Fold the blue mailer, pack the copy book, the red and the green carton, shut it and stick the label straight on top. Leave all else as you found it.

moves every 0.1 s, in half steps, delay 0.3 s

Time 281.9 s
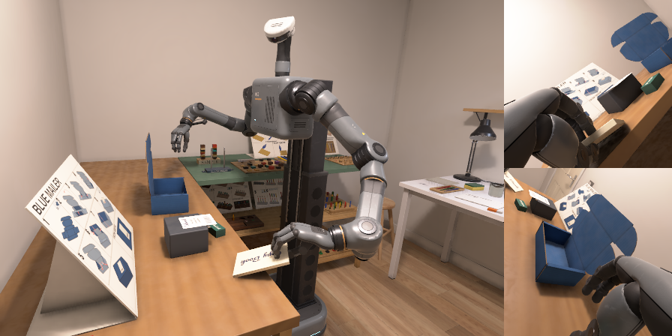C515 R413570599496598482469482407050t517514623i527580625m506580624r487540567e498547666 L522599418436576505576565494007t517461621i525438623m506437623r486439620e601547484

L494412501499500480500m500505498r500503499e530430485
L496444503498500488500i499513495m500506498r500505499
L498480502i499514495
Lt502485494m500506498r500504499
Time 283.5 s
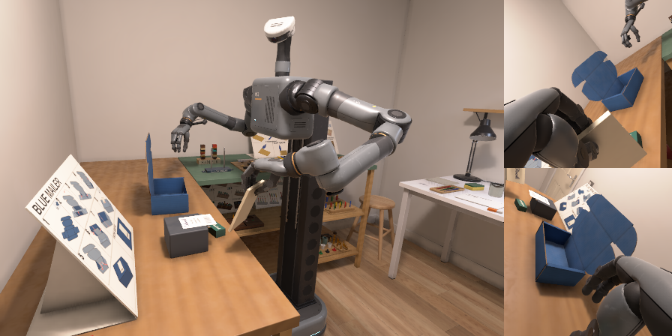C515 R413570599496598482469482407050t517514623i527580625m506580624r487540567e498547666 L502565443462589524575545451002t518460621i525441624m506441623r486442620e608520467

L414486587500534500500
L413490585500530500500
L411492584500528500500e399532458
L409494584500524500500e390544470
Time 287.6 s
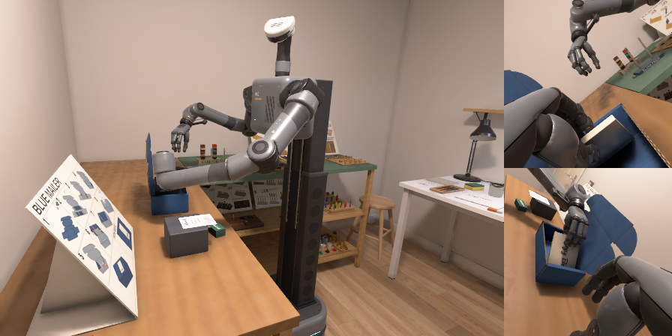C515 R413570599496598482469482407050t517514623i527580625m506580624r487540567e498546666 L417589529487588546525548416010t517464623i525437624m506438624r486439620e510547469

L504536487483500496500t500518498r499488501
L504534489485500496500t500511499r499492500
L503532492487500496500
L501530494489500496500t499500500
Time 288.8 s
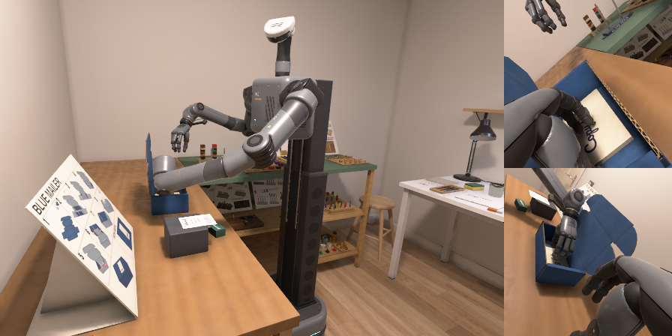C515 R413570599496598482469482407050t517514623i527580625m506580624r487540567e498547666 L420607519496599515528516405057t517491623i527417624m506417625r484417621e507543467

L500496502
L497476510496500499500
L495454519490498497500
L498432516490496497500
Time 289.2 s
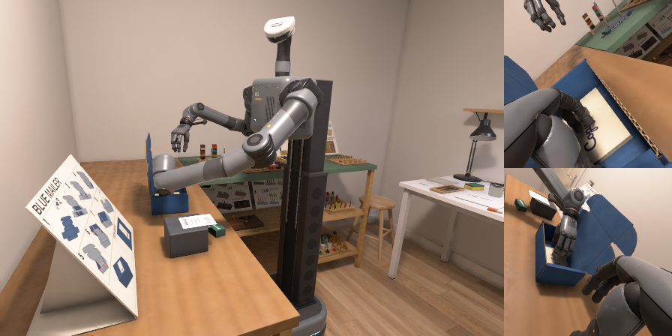C515 R413570599496598482469482407050t517514623i527580625m506580624r487540567e498547666 L420607519496599515528515405056t517490623i527417624m506417625r484417621e507542467

L505418505493494497500
L515410492498490498500
L519412481502488500500
L514444484502492500500
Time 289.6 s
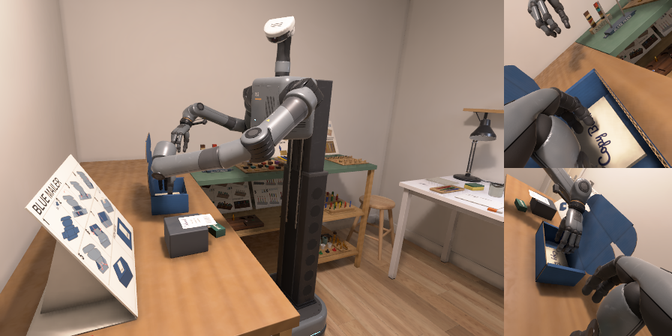C515 R412570599496598482469482407050t517514623i527580625m506580624r487540567e498547666 L420596522497600508531509405056t517490623i527417624m506417625r484417621e505537464

hold
L498500502
hold
hold
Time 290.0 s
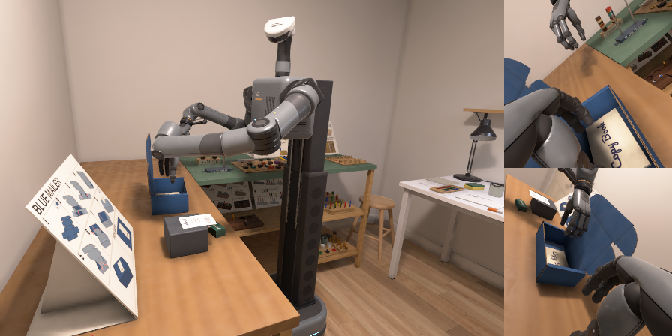C515 R413570599496598482469482407050t517514623i527580625m506580624r487540567e498547666 L423581519497600508537509408056t517490623i527417624m506417625r484417621e509529455

hold
R529464463500488502500 L542486472502494502500t500498500i500502500m500501500r500503500
R551436434500478502500 L575476449502488502500t500489500i500506500m500503500
R546442441502480502500 L568478454502490502500t500497500i500502500m500501500
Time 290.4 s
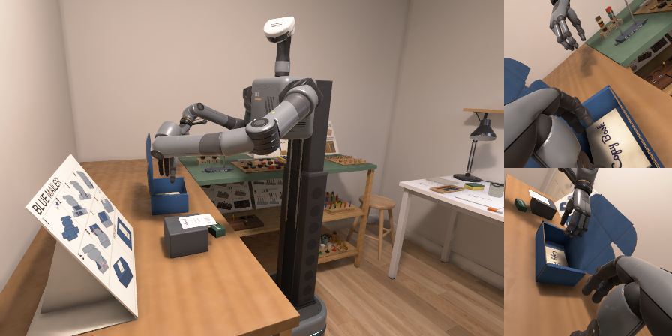C515 R412570599496598482469482407050t517514623i527580625m506580624r487540567e498547666 L422581519497600508537509407056t517490623i527417624m506417625r484417621e508529456

R529468465502488500500 L539486474t501489499i500506500m500504499
R514484482500494498500 L520494487502498500500t500503500i500499500m500501500
R506488489498496498500 L513496490
R508486487498494500500 L515494490500496500500i500498500
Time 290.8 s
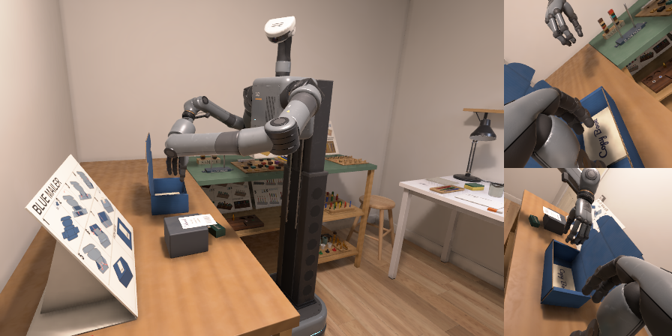C515 R421560588497598483480483403050t517514623i527580625m506580624r487540567e494545667 L434577511495599509542511410047t517484624i527420625m506419625r484419621e521527447

R514482482500494502500 L520494487
R515482480500494502500 L524494484502496500500
R514482484500494500500 L520494485
R509482491500496500500e486432542 L516494487500498500500
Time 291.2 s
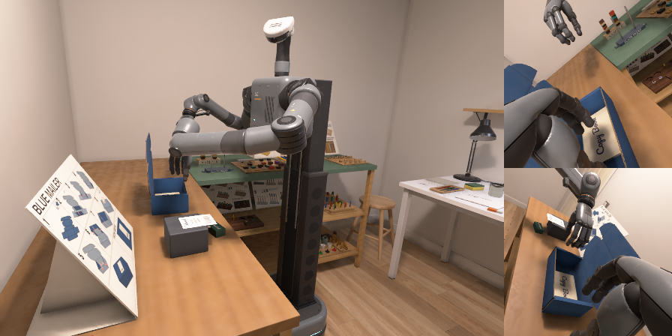C515 R423557586498598482484482403050t517514623i527580625m506580624r487540567e492545667 L437576509494599510544511411049t517486624i527420625m506420625r484419621e526526445

R508482489500496500500e477346580 L517494489500498500500
R515482482500494500500e466288574 L532488481502496500500
R520478473500492500500e463288540 L550484468502492502500
R524474468500490500500 L559482459502492502500
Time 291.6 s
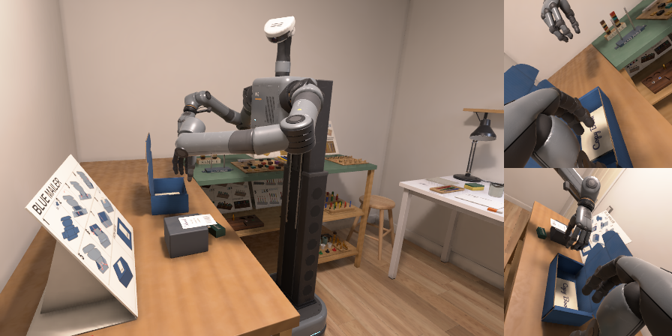C515 R425553582498598483488483402050t517514623i527580625m506580624r487540567e489539670 L441575506494599510546512412049t517486624i527420625m506420625r484419621e531525443

R520480471498492500500e476394491 L569478449502490502500e589470487
R508490487498496500500e489424494 L581474444502488502500
L592470440504486501500
L596468437504486501500
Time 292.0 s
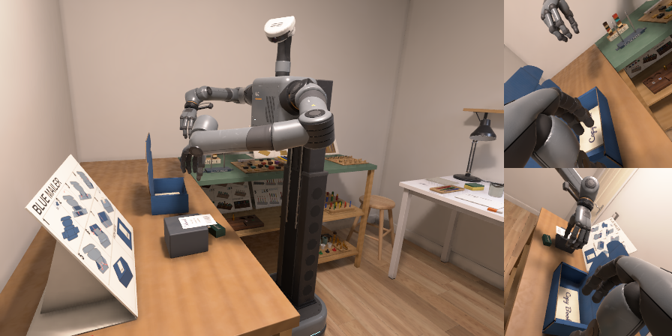C515 R430548577499599483494483402050t517514623i527580625m506580624r487540567e482502680 L452571499492599512551514415049t517486624i527420625m506420625r484419621e543521440

L585472445502488500500
L566480456502492500500
L540490472502494500500
L514496488
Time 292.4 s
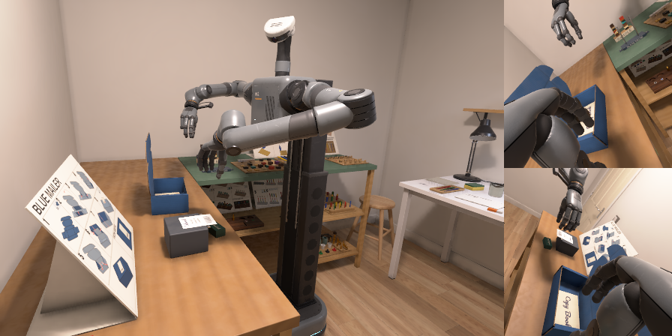C515 R430547576499598483495483402050t517514623i527580625m506580624r487540567e481492679 L471565486489599513559517421049t517486624i527420625m506420625r484419621e568506439

L501500496
hold
hold
R502500500
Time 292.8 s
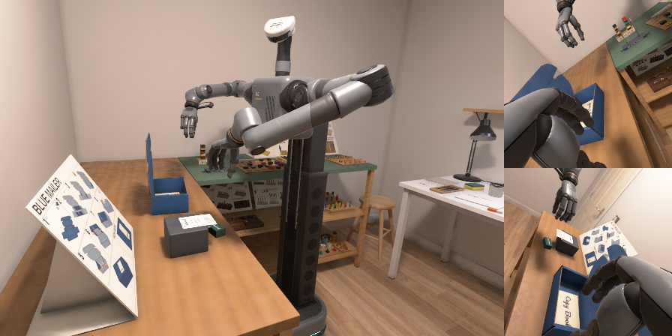C515 R430548576499598483495483402050t517514623i527580625m506580624r487540567e481492679 L478562481488598514562518424049t517486624i527420625m506420625r484419621e578491443

hold
hold
L500500500
hold
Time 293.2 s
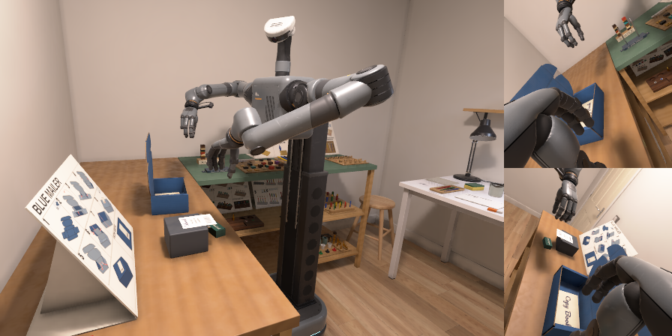C515 R430548576499598483495483402050t517514623i527580625m506580624r487540567e481492679 L478563481489598514562518424049t517486624i527420625m506420625r484419621e578491443

hold
B500500499
B498500496
B496500492
B494500487
L502498502 B492500483
B489500478
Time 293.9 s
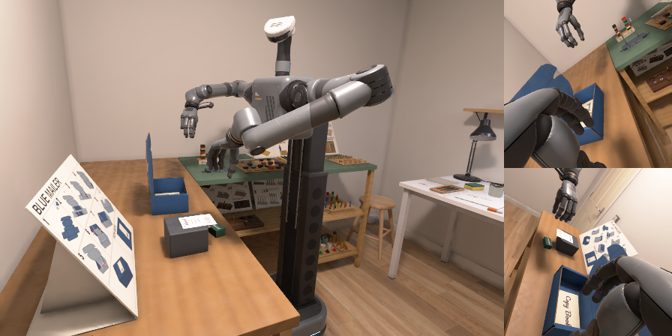C515 R430548576499598483494483402050t517514623i527580625m506580624r487540567e482492680 L478563481489598514562518423049t517486624i527420625m506420625r484419621e578491443

B487500474
B486500470
B484501467
L500500502 B481501463
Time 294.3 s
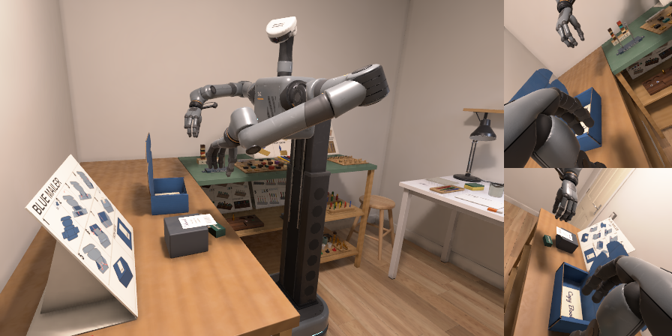C515 R434548583498598483489483402050t517514623i527580625m506580624r487540567e490492684 L477563486489598514558518420049t517486624i527420625m506420625r484419621e574491443

B480501460
B478501456
R502500502 B476501452
B474501448
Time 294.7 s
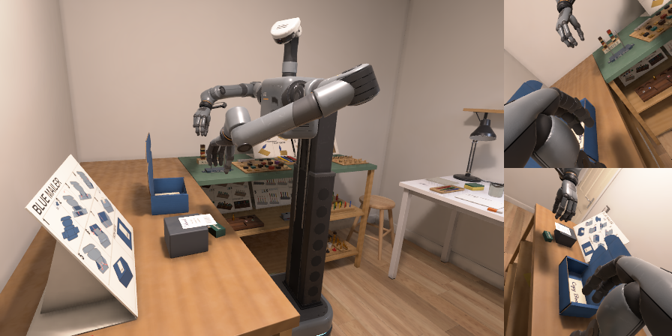C515 R442548597497598483479483404050t517514623i527580625m506580624r487540567e509492691 L475563496491598515549518415049t517486624i527420625m506420625r484419621e568491443

B473501445
L500500500 B471502440
B470502436
L500498500500502500500 B469502434
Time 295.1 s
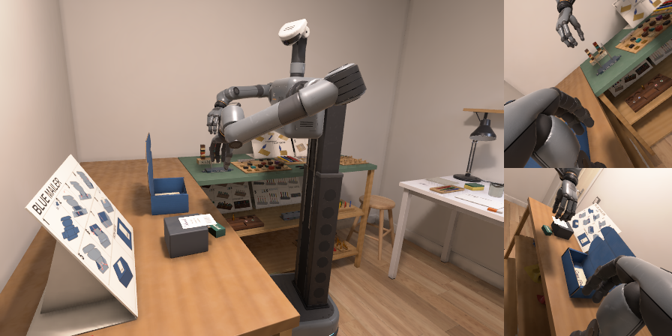C515 R457548615494598484466483408050t517514623i527580625m506580624r487540567e537492699 L475563510493598516537518409049t517486624i527420625m506420625r484419621e559491445

B467502434
R500498500 L500500500 B465502429
B464503426
B463503423
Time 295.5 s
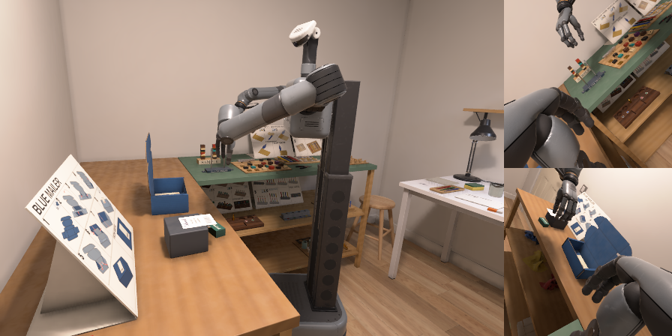C515 R480548635491598485449483416050t517514623i527580625m506580624r487540567e573492702 L478562529497598517518518403049t517486624i527420625m506420625r484419621e547492448

R502500500 B462503422
B462503422
B461503419
B460504417
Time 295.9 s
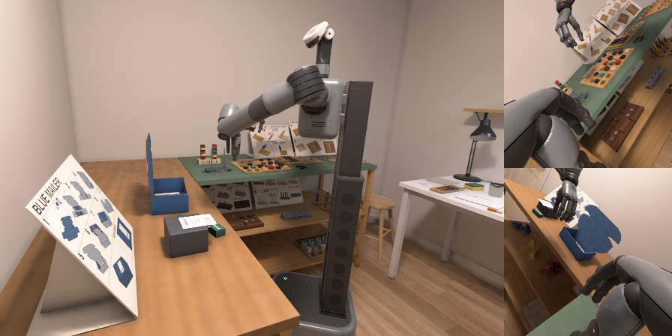C515 R511548653488598487431483429050t517514623i527580625m506580624r487540567e617492697 L485562550501598518496518402049t517486624i527420625m506420625r484419621e535492455

B459504416
B459504415
B458504416
B458504414
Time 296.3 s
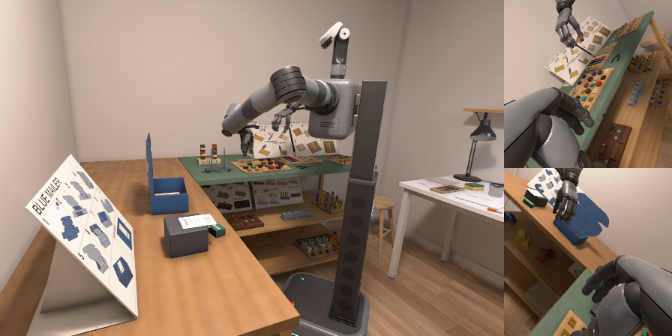C515 R549548664485598491416483448050t517514623i527580625m506580624r487540567e663492681 L498563570505598517472518406049t517486624i527420625m506420625r484419621e524492466

B458504414
B458504413
B457504413
B458504413
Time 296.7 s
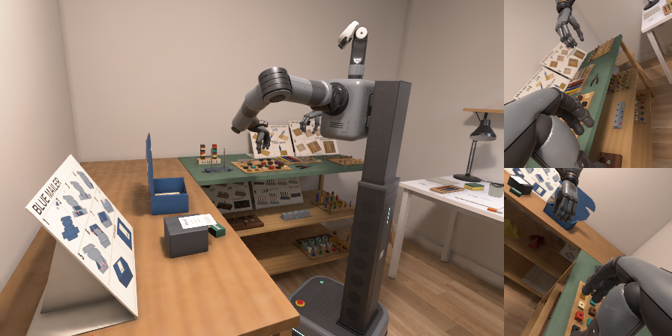C515 R591548665483598495406482472050t517514623i527580625m506580624r487540567e705492651 L518562587509598515449518416049t517486624i527420625m506420625r484419621e515492480

B458504414
B458504414
B459504417
B460504417
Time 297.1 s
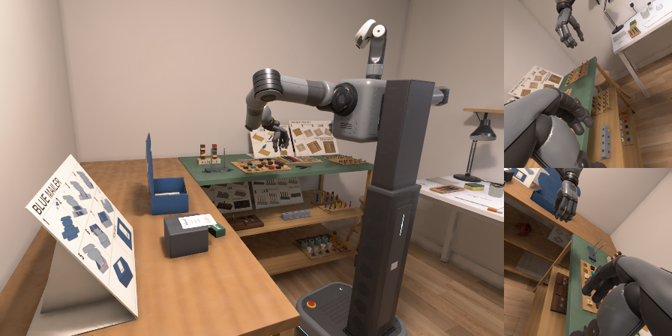C515 R632548654483598499402482497050t517514623i527580625m506580624r487540567e739492612 L541562599513598512428518433049t517486624i527420625m506420625r484419621e511492496

B461504420
B460504421
B461504424
B463504427
